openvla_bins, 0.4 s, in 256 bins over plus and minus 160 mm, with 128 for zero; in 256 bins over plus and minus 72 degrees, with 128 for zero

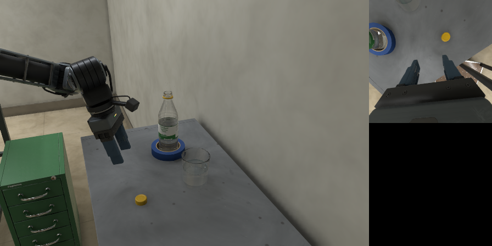R -170 78 808, 26 87 43, -11 47 -88, 59. Camera 560, 1 -88 -47

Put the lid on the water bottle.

160 171 107 129 107 138 159
